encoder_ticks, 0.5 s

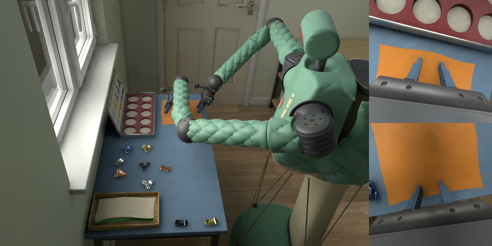R joints 89 86 -123 130 45 -46 50, 546 -459 22, 41 8 -91, 19 -98 0, 40. L joints 67 -16 -91 64 43 -86 94, 743 -420 23, 42 8 -91, 19 -98 0, 40. Torso joints 640. Base. Camera 427 1175 1217, 10 -77 -63, -99 -14 2
3060,3030,646,3523,2556,1521,2623,40,2815,1862,1012,2775,2532,1065,3123,40,640,0,0,2048

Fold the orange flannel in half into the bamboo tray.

3056,3026,645,3519,2552,1524,2627,40,2812,1861,1011,2770,2530,1070,3122,40,640,0,0,2048
